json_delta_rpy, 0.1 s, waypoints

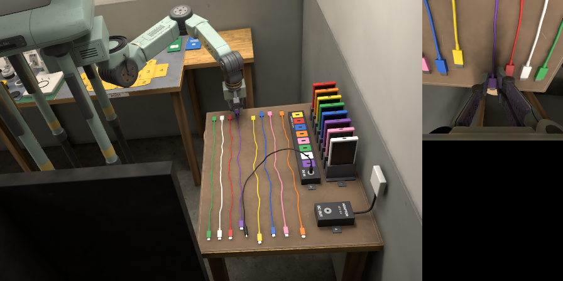R 631 -91 783, 3 14 -99, -98 17 0, 15. Base. Camera 403 -1226 1665, 7 75 -66, 97 -22 -15

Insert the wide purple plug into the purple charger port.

{"arm": {"position": {"x": 0.7, "y": -6.0, "z": 16.9}, "rotation": {"roll": -0.2, "pitch": -0.1, "yaw": -0.8}, "grip": 0.00}, "base": {"forward": 0.1, "left": 0.6, "turn_left": 0.0}}
